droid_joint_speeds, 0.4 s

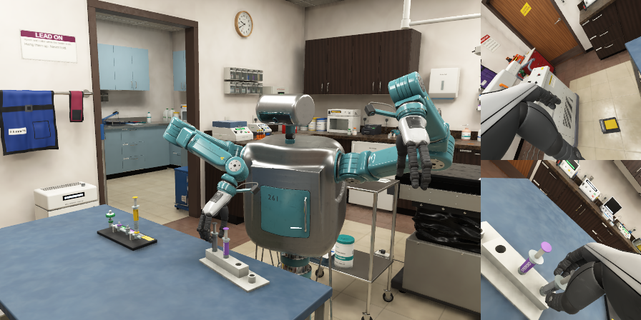R joints 130 23 -116 119 72 -81 118, 499 -103 85, 0 0 -100, 93 -37 0, 31, tips 15 24 124, 23 70 125, 7 70 125. L joints 134 60 -83 83 77 -100 38, 547 429 335, 0 0 -100, -93 -35 0, 96, tips 15 12 123, 21 -106 124, 4 -106 125. Torso joints 223. Base. Camera 1430 448 508, -88 -44 -17, -45 90 0

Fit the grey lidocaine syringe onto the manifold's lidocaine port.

[-0.01, 0.00, 0.00, 0.00, -0.01, 0.00, 0.01, 0.69, 0.000, 0.006, 0.000, 0.000, -0.005, 0.000, 0.000, -0.006, 0.000, 0.00, 0.00, 0.00, 0.00, 0.00, 0.00, 0.00, 0.00, 0.000, 0.000, 0.000, 0.000, 0.000, 0.000, 0.000, 0.000, 0.000, 0.000, 0.000, 0.000, 0.000]
